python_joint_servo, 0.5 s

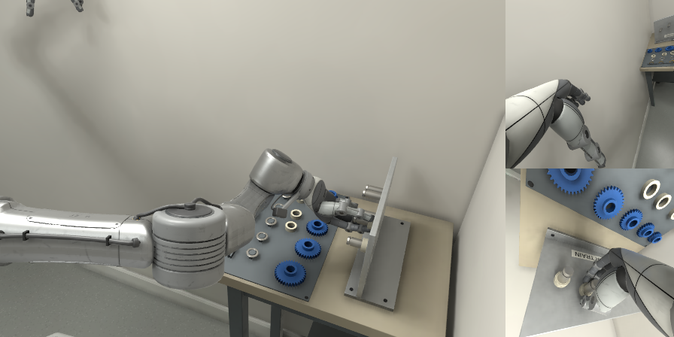R joints 79 55 -95 88 29 -69 -36, 826 -398 136, 59 -80 0, 40 30 -87, 25, tips 15 29 134, 26 70 136, 7 71 135, -11 47 60. L joints 34 99 29 127 110 -105 51, 396 405 450, 0 0 -100, -100 0 0, 104, tips 9 10 133, 25 -112 135, 6 -113 135, -11 -113 131. Torso joints 679. Base. Camera 280 -862 758, 40 71 -58, 87 -49 0
right.servo_j([1.372, 0.963, -1.664, 1.531, 0.510, -1.204, -0.631])
right.gripper.move(0.025)
right.move_thumb(0.015, 0.029, 0.134)
right.move_index(0.026, 0.070, 0.136)
right.move_middle(0.007, 0.071, 0.135)
right.move_ring(-0.011, 0.047, 0.060)
left.servo_j([0.590, 1.734, 0.504, 2.224, 1.921, -1.839, 0.898])
left.gripper.move(0.104)
left.move_thumb(0.009, 0.010, 0.133)
left.move_index(0.025, -0.112, 0.135)
left.move_middle(0.006, -0.113, 0.135)
left.move_ring(-0.011, -0.113, 0.131)
torso.move(0.679)
base.move(0.000, 0.000, 0.000)

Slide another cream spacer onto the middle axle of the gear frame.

right.servo_j([1.385, 0.959, -1.673, 1.625, 0.503, -1.288, -0.580])
right.gripper.move(0.038)
right.move_thumb(0.014, 0.023, 0.134)
right.move_index(0.025, 0.078, 0.136)
right.move_middle(0.007, 0.078, 0.135)
right.move_ring(-0.011, 0.046, 0.066)
